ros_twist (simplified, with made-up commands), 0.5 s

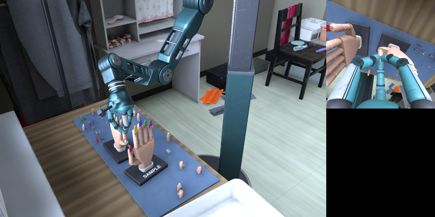R 299 453 155, 0 0 -100, 59 -81 0, 3, tips 0 -10 153, 8 5 153, -8 5 153. Base. Camera -41 1267 783, 19 -82 -53, -98 -20 -4

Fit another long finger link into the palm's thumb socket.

twist: {linear: {x: 0.000, y: -0.002, z: -0.032}, angular: {x: -0.01, y: -0.01, z: 0.00}}
gripper: {position: 0.000}
thumb: {thumb_x: 0.000, thumb_y: 0.000, thumb_z: 0.000}
index: {index_x: 0.000, index_y: 0.000, index_z: 0.000}
middle: {middle_x: 0.000, middle_y: 0.000, middle_z: 0.000}
cmd_vel: {linear: {x: 0.000, y: 0.000}, angular: {z: 0.000}}
